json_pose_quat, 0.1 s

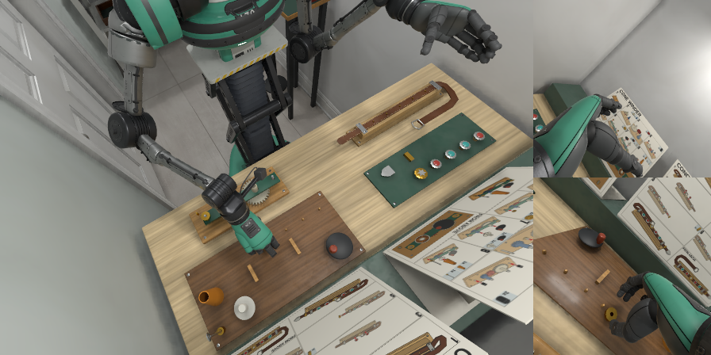R 524 -239 54, 0 0 -100, 99 17 0, 41, tips 15 18 124, 24 75 125, 6 75 125, -10 40 66, -22 39 60. L 486 260 391, 80 -60 -5, -60 -80 -2, 96, tips 15 12 123, 21 -106 124, 4 -106 125, -13 -107 122, -28 -104 102. Base. Camera 684 -247 770, -40 14 -91, 51 86 -9
{"right": {"position": [0.524, -0.239, 0.054], "rotation": [0.002, -0.643, -0.765, 0.001], "gripper": 0.041, "thumb": [0.015, 0.018, 0.124], "index": [0.024, 0.075, 0.125], "middle": [0.006, 0.075, 0.125], "ring": [-0.010, 0.040, 0.066], "little": [-0.022, 0.039, 0.060]}, "left": {"position": [0.486, 0.260, 0.391], "rotation": [0.209, 0.684, -0.236, 0.658], "gripper": 0.096, "thumb": [0.015, 0.012, 0.123], "index": [0.021, -0.106, 0.124], "middle": [0.004, -0.106, 0.125], "ring": [-0.013, -0.107, 0.122], "little": [-0.028, -0.104, 0.102]}, "base": [0.000, 0.000, 0.000]}

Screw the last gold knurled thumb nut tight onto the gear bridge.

{"right": {"position": [0.523, -0.241, 0.047], "rotation": [0.001, -0.643, -0.765, 0.006], "ring": [-0.010, 0.040, 0.065], "little": [-0.021, 0.039, 0.060]}}
